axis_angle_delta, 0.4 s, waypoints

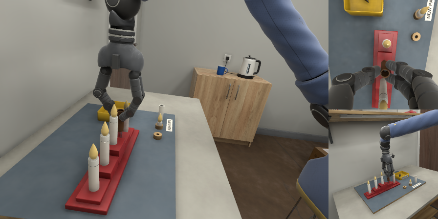R 829 -73 979, -1 0 -100, -100 8 1, 8, tips 0 -16 176, 15 14 178, -15 14 178. Camera 738 411 1198, -5 -92 -38, -99 1 12

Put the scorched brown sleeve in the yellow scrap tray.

position: 0.2 -1.2 7.7; rotation: -0.03 -0.49 0.87 5.1; gripper: 0.0; thumb: 0.0 0.7 -0.2; index: 0.0 -0.5 -0.2; middle: 0.0 -0.6 -0.2
